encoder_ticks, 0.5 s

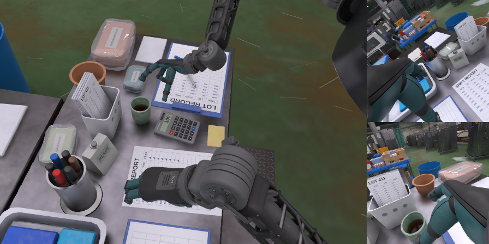R joints 78 65 -115 121 3 -67 167, 537 -288 132, 60 35 -72, 50 -86 0, 96, tips 15 -12 123, 23 106 124, 6 106 125, -10 40 66. L joints 39 27 -27 107 40 -88 13, 578 143 267, 1 -4 -100, -91 42 -3, 96, tips 15 12 123, 21 -106 124, 4 -106 125, -13 -107 122. Torso joints 376. Base. Camera 613 372 846, -16 -57 -81, -98 20 6
2930,2790,737,3421,2086,1288,3946,96,15,-12,123,23,106,124,6,106,125,-10,40,66,2486,2354,1740,3271,2498,1049,2198,96,15,12,123,21,-106,124,4,-106,125,-13,-107,122,376,0,0,2048

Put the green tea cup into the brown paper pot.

2814,2736,843,3337,2068,1302,3928,94,15,-8,124,23,101,126,6,101,125,-10,40,66,2487,2354,1741,3271,2499,1048,2198,96,15,12,123,21,-106,124,4,-106,125,-13,-107,122,375,0,0,2048
